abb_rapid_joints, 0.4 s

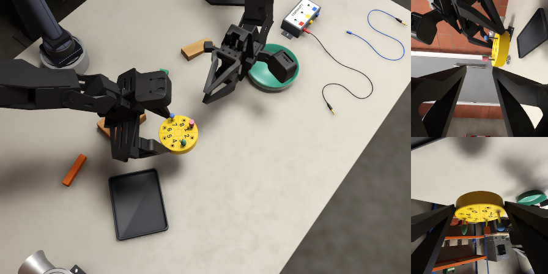R joints 62 16 94 -18 31 29, 343 2 143, 43 49 -76, -72 69 3, 65. L joints 37 10 133 137 61 -66, 351 101 170, 28 -96 0, -1 0 -100, 34. Camera 600 -196 807, -28 33 -90, 70 71 4
T_ROB_R: MoveAbsJ [62.4,15.7,94.5,-17.6,31.0,28.5], vmax, fine, tool0;
T_ROB_R: g_MoveTo 64.6;
T_ROB_L: MoveAbsJ [36.5,10.3,133.2,136.5,61.5,-65.6], vmax, fine, tool0;
T_ROB_L: g_MoveTo 34.0;

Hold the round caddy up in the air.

T_ROB_R: MoveAbsJ [64.3,13.3,96.7,-25.1,33.1,39.0], vmax, fine, tool0;
T_ROB_R: g_MoveTo 62.1;
T_ROB_L: MoveAbsJ [38.2,11.6,131.2,138.0,60.3,-65.7], vmax, fine, tool0;
